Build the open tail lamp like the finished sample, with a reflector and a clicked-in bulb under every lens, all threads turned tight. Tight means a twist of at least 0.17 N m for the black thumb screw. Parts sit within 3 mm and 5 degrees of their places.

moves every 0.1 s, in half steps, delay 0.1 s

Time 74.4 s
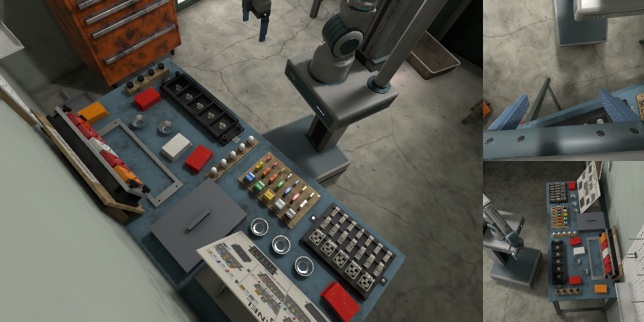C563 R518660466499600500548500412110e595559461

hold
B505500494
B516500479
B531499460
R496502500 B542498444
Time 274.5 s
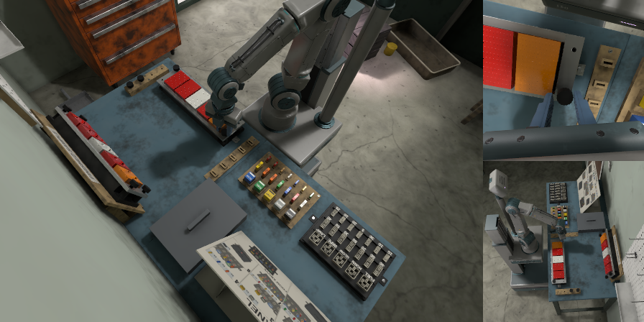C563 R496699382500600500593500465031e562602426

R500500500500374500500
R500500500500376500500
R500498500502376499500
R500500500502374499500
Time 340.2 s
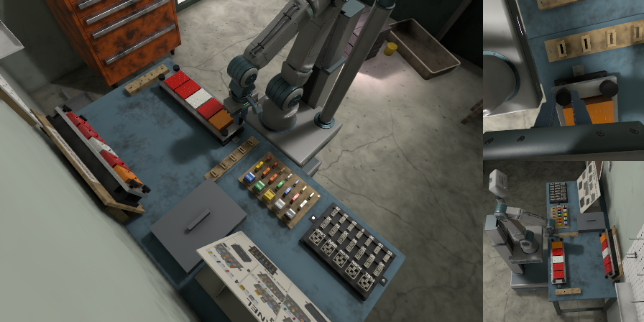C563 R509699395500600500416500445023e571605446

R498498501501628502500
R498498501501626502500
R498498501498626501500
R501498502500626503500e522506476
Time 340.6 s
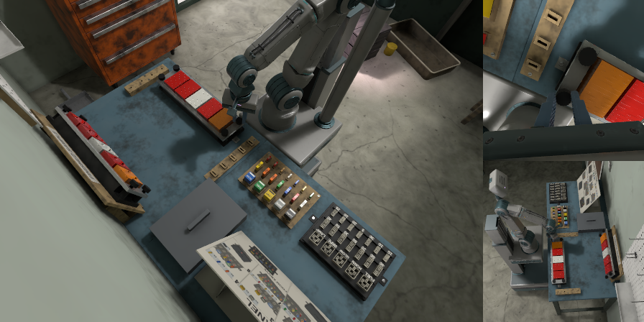C563 R509699395500600500405500531023e576605440

R501498502501606502500
R501498502502560499500
hold
R503498500500502500500
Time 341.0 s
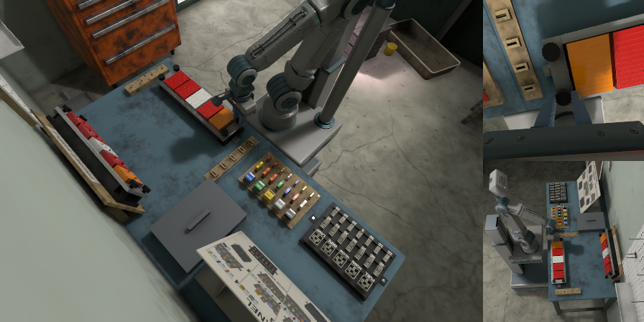C563 R509699395500600500439500580023e579606436

hold
R503498500500492500510
R503498500502450499508
R503498500502404499500
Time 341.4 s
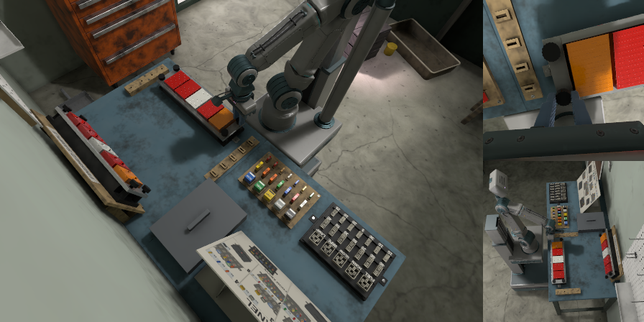C563 R509699395499600499436500577023e579606436

R503500500502378499500
R501500502500374500500
R501500502500372500500
R500500500500374500500e474498535
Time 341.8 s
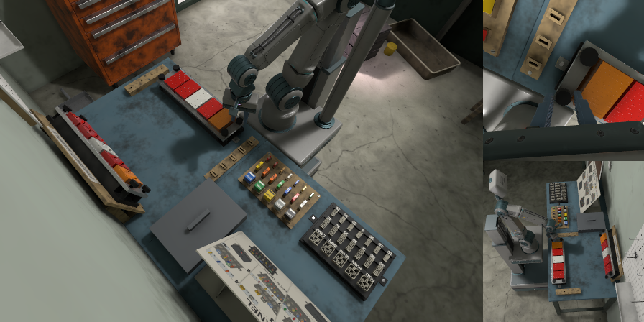C563 R509699395499600500401500517031e576605441

R500500500502374499500
R500500500502376499500
R500500500500376500500
R500500500500376500500
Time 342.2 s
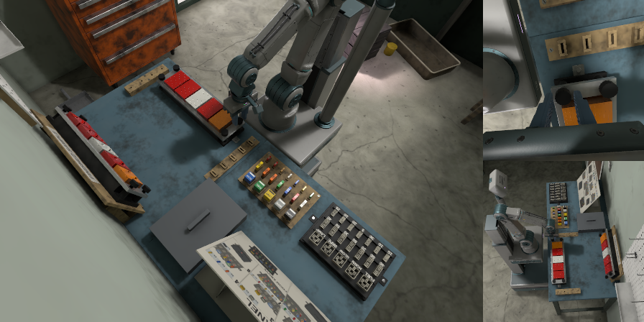C563 R509699395500600500432500426031e571605447

R498500501500376500500
R500498500502376499500
R500498500502376499500
R500500500500376500500e468504530
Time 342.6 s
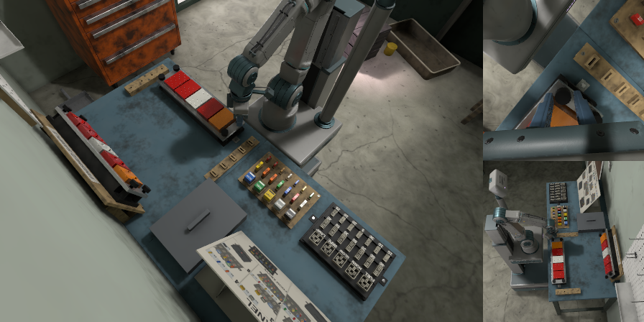C563 R509699395500600500513500401031e566605452

R500500500499376498500
R500500500500376500500
R499500498500376500500
R500500500500376500500
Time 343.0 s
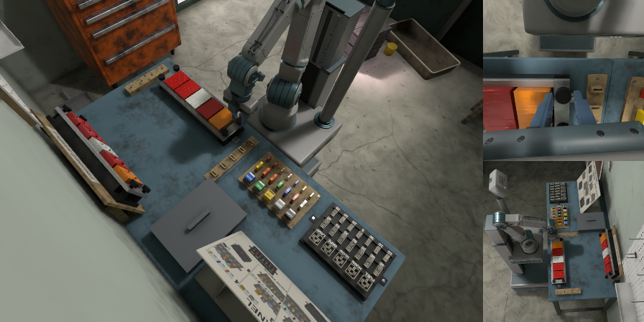C563 R509699395499600499585500447031e560606459

R498500501502376499500
R500500500500376500500e456512535
R499500498500376500500
R500500500500376500500
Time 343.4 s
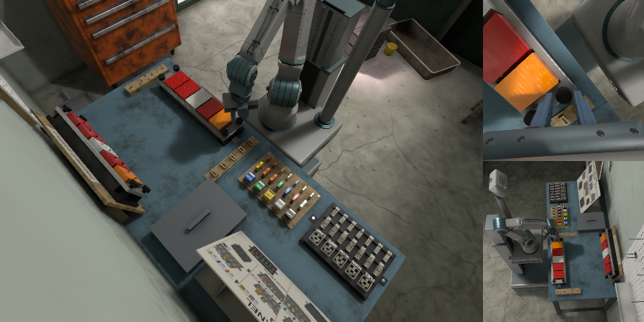C563 R509699395500600499595500531031e553607464

R500500500501376502500
R500500500500376500500e437526540
R498500501500376500500
R500500500500376500500
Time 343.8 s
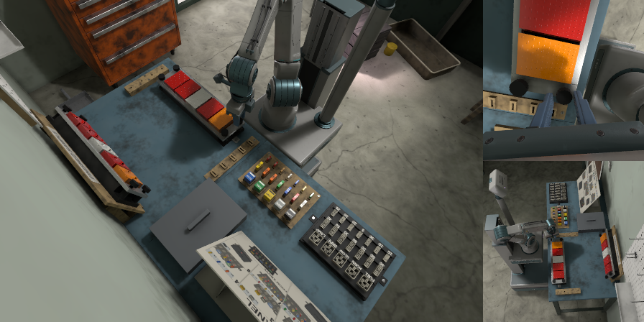C563 R509699395500600500546500589031e542611472

R500500500500376500500
R500500500500384500500e415542533
R499500498500424500500
R500500500
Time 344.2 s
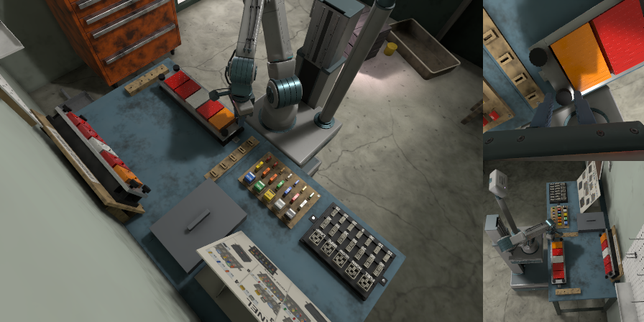C563 R509699395500600500463500593031e526619479

hold
hold
hold
hold
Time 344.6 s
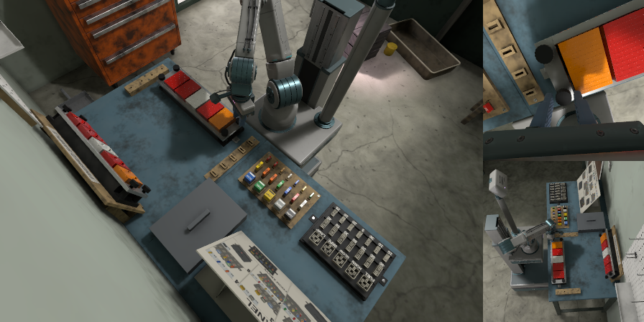C563 R509699395500600500451500587031e523621480

R500500500500500500500
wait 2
R500500500500550500480
R500500500500598500500
R502500499500624500500
R502500499500626500500e578466463
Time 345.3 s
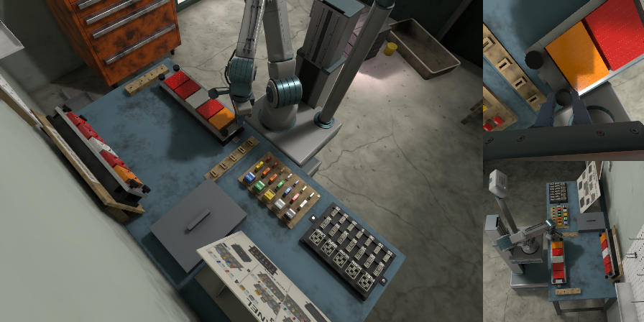C563 R509699395500600500481500598023e530617478

R502500499500626500500
R503500497500626500500
R502500496500626500500
R502500496500626500500
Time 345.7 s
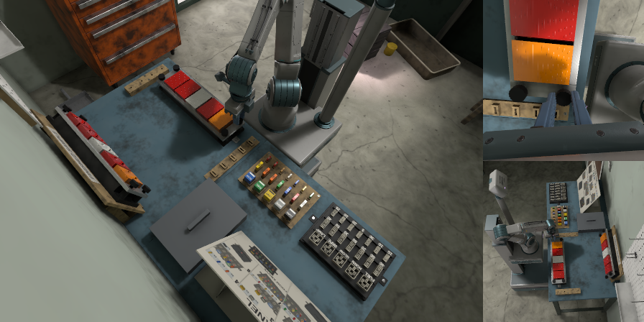C563 R509699395500600500564500577023e545610470

R500500494498626501500e542486467
R500500494498626501500
R499500496498626501500
R499500496498626501500
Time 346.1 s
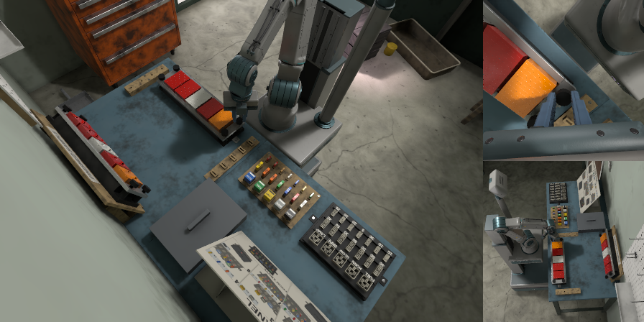C563 R509699396500600500600500498023e555607463

R498500494500626503500
R498500494500624503500
R496500495500624503500
R496500495500626503500
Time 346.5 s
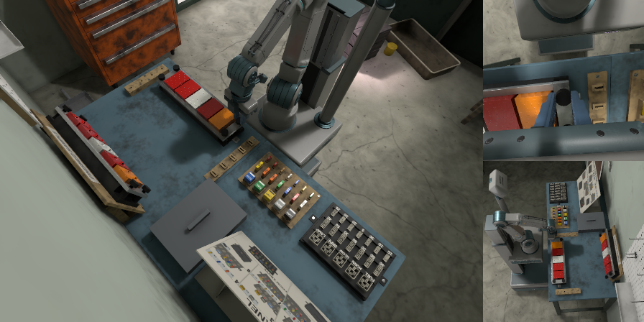C563 R509699395501600500562500422023e562606456

R496500495500626503500e523498478
R496500498500626503500
R496500498500626503500
R496500498500626503500
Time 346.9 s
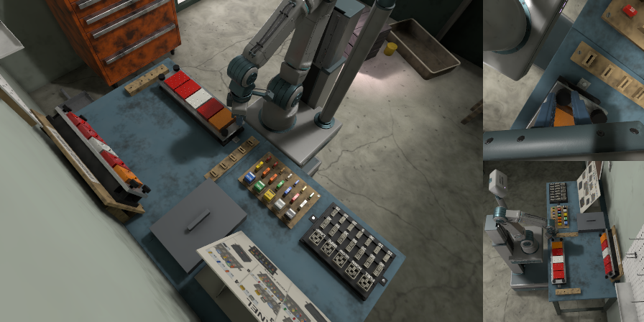C563 R509699395501600500479500402023e567605451

R497500500500626503500
R497500500500626503500
R497500500501626502500
R498498501501626502500
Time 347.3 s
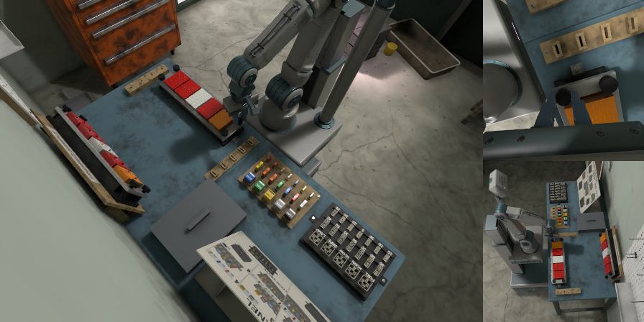C563 R509699395500600500411500455023e572605445

R498498501501626502500e520502478
R498498501500626503500
R501498502501624502500
R501498502501608502500
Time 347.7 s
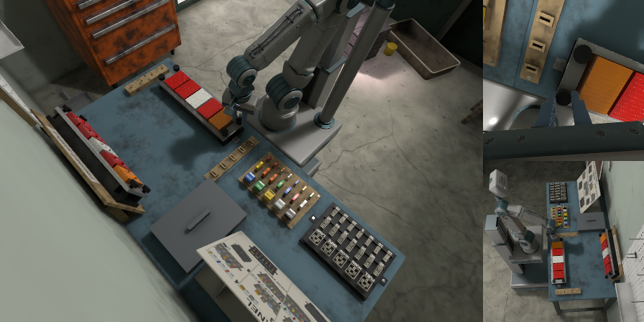C563 R509699395500600499409501541023e576605440

R501498502501562502500
hold
R503498500502502499500
hold
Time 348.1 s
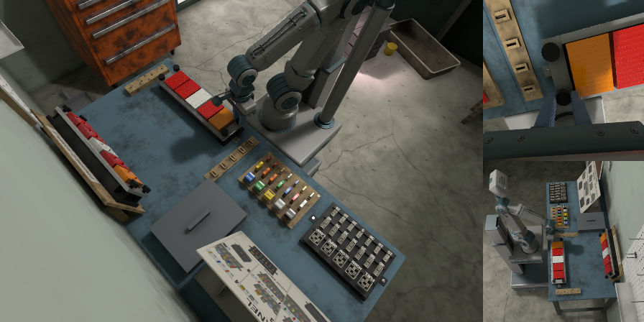C563 R509699395499600499439500580023e579606436

hold
R503498500500450500510
R503498500500402500508
R501498502500376500500
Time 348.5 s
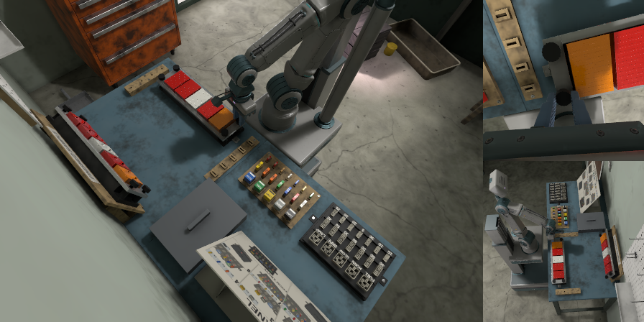C563 R509699395500600499432500573023e579606437

R500500500502376499500
R500500500502376499500
R500500500500376500500
R498500501500376500500
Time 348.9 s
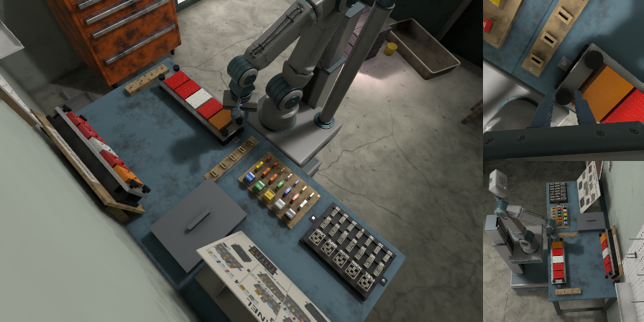C563 R509699395500600500400500495031e574605443

R500500500500384500500
R499500498500426500500
R500500500500470500500
hold
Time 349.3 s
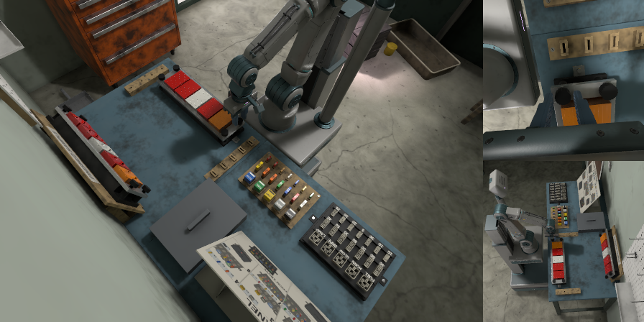C563 R509699395499600500430499428031e571605447

hold
R500500500500502500480
hold
hold
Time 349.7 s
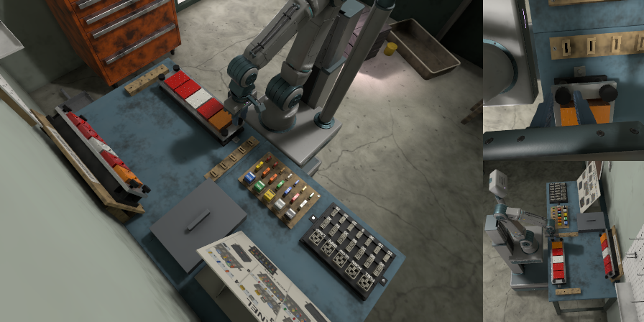C563 R509699395499600500432500427030e571605447

hold
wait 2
R499500498500506500500
R499500498500542500500e502498496
R499500498500584500500
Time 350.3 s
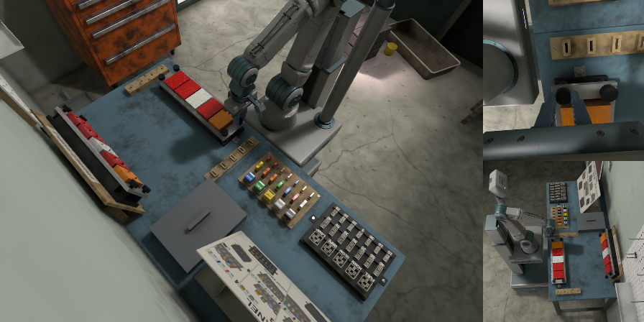C563 R509699395500600500431500428023e571605447

R499500498500608500500
R499500498498612501500
R499500498498612501500
R499500498498610501500
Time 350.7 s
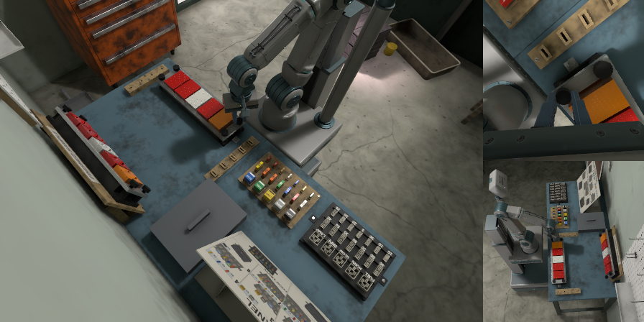C563 R509699395500600500401500485023e574605443

R499500498500596500500
R499500498500578500500
R499500498501558502500
R499500498501540502500
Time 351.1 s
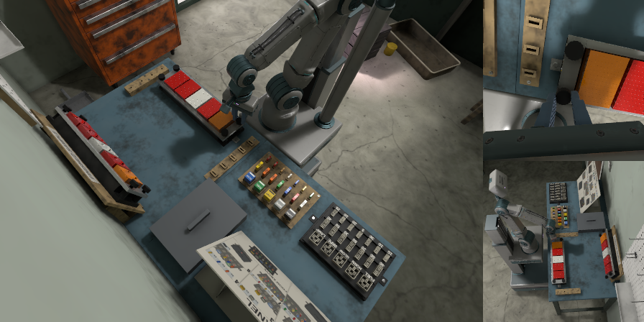C563 R509699395500600500411500546023e577605439

R499500498500522500500
hold
hold
R499500498498520501500
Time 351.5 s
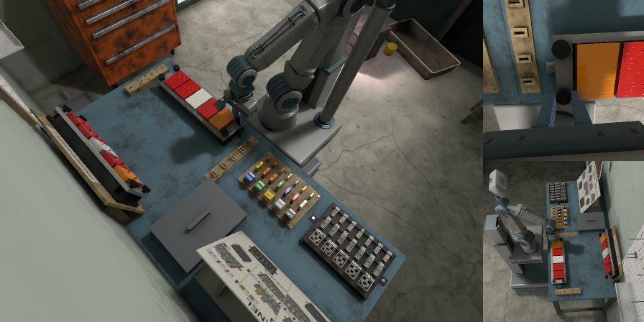C563 R509699395500600500425500566023e578605437

R499500498498538501500
R499500498498534501500
hold
hold
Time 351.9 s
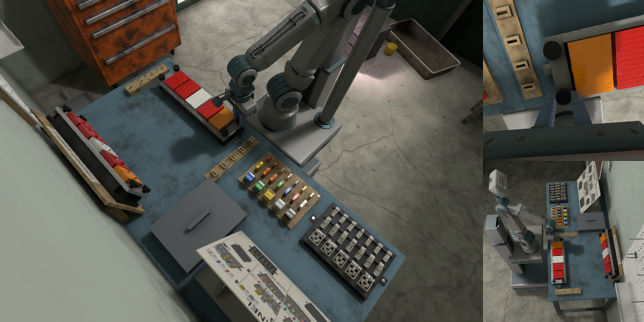C563 R509699395500600500438500578023e579606436

R499500498500500500500
hold
hold
hold
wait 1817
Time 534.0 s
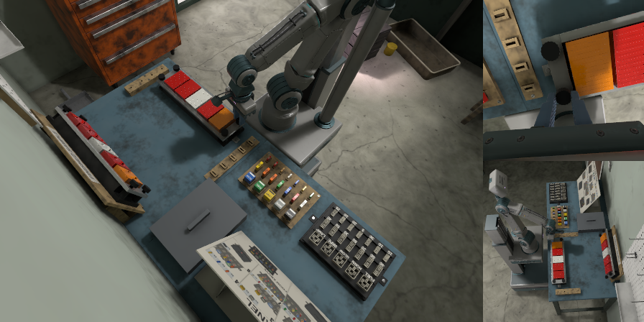C563 R509699395500600500440500580023e579606436

hold
hold
hold
hold
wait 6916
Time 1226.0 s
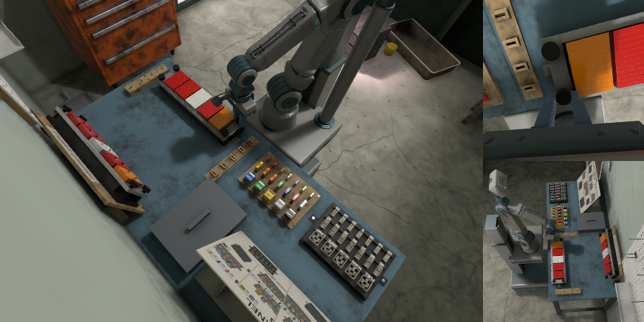C563 R509699395500600500439500579023e579606436

hold
hold
hold
hold
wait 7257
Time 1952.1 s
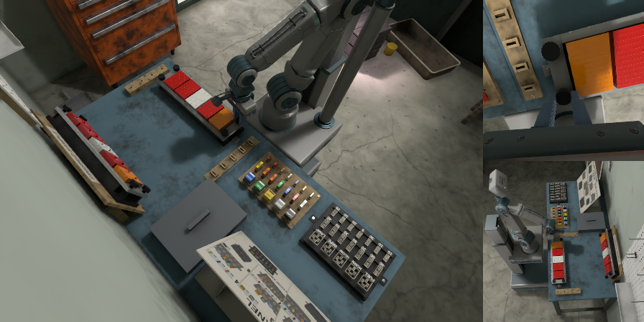C563 R509699395500600500439500579023e579606436

hold
hold
hold
hold
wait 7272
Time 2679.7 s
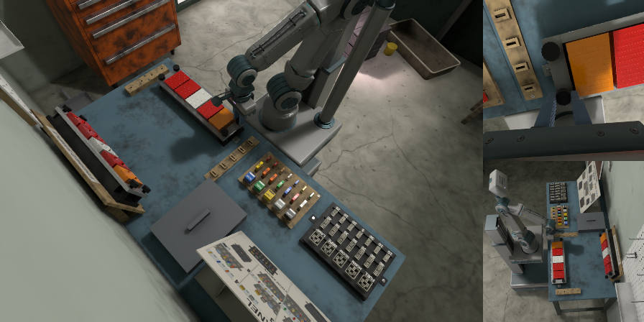C563 R509699395500600500439500579023e579606436

hold
hold
hold
hold
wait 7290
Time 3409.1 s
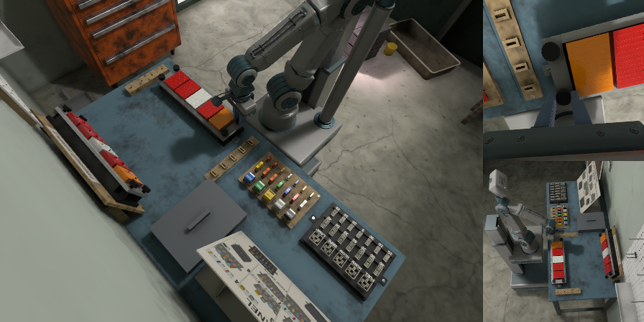C563 R509699395500600500439500579023e579606436

hold
hold
hold
hold
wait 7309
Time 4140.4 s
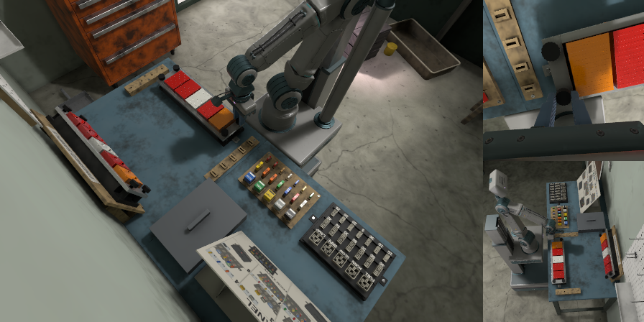C563 R509699395500600500439500579023e579606436

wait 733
R500500500500500500510
R500500500500500500508
hold
hold
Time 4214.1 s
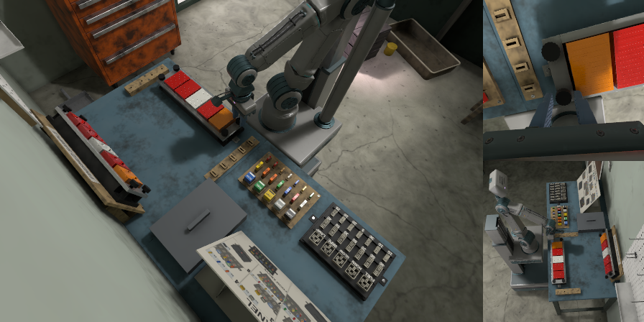C563 R509699395500600500439500579031e579606436

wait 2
R500500500500480500500
R500500500500442500500
R500500500500414500500
R500500500500402500500
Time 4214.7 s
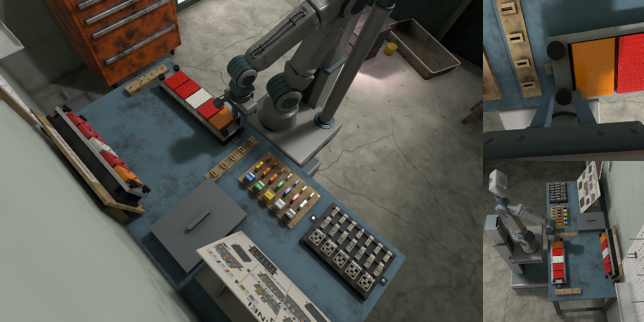C563 R509699395500600500426500568031e578606437

R500500500500402500500
R500500500500402500500e480498530
R500500500500402500500
R500500500500400500500
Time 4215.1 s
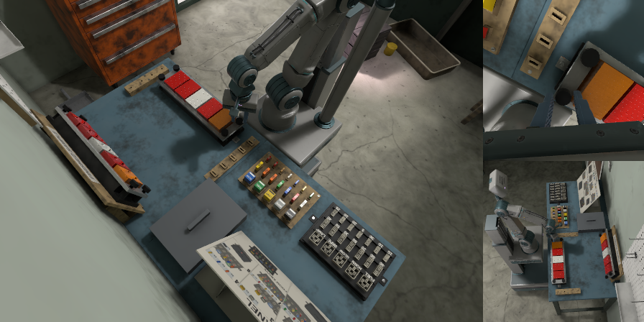C563 R509699395500600500400500505031e575605442

R500500500500422500500
R500500500500460500500
R498500501500488500500
hold
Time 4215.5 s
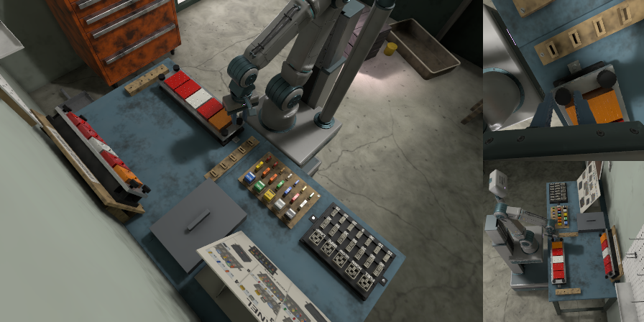C563 R509699395499600500411499454031e572605446

hold
hold
R500498500500502500480
hold
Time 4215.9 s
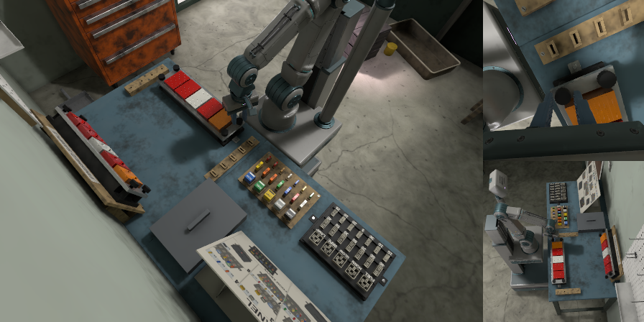C563 R509699395499600500411499454030e572605446

R499500498500500500500
hold
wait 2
R499500498500514500500
R499500498500538500500
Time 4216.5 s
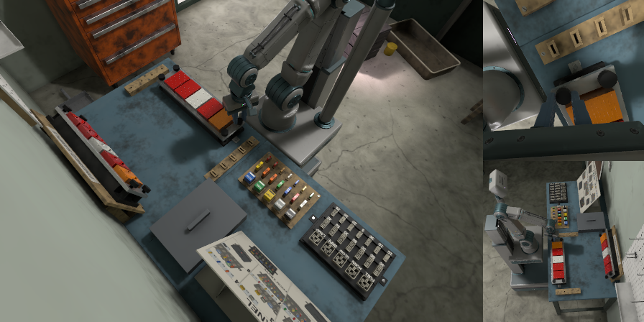C563 R509699395500600500411500454023e572605446

R499500498500560500500
R499500498500570500500
R499500498498566501500
R499500498498552501500
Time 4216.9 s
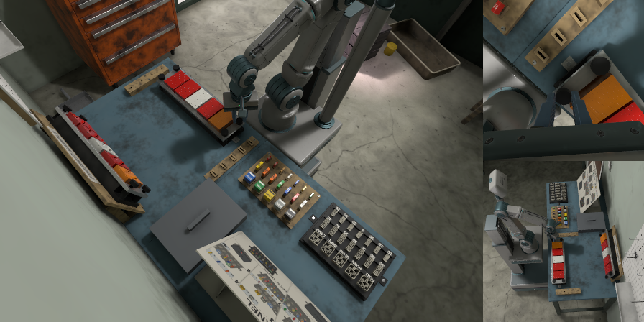C563 R509699395500600500400500492024e574605443

R499500498500534500500
hold
hold
hold
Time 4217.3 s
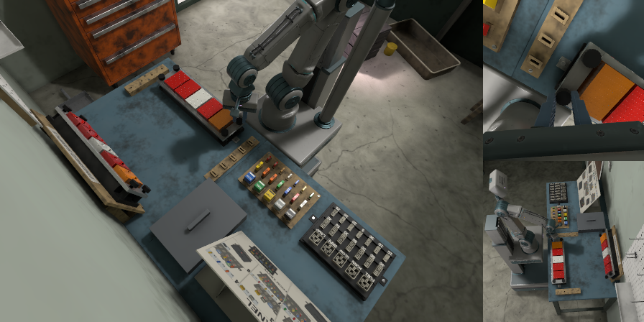C563 R509699395500600500401500511023e575605441

R500500500498502501537
hold
hold
hold
R496484498
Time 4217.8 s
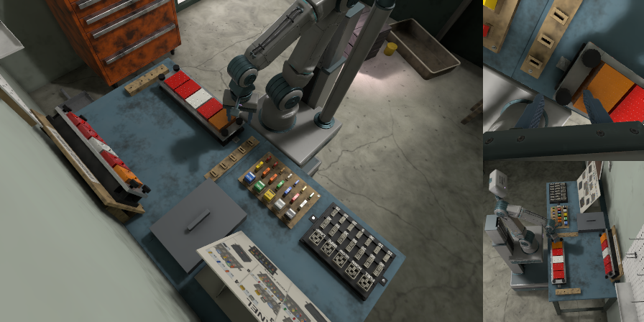C563 R509699395500600499401500512060e575605442

R493456495
R479428484
R459414467
R447418456502500499500
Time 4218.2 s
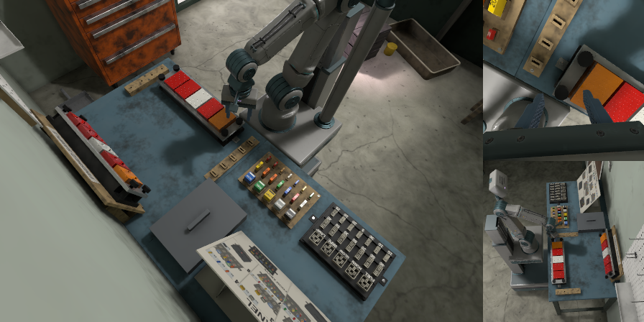C563 R507691394499600499401499512060e576606442

R450432459
R465456472
R481480487
hold
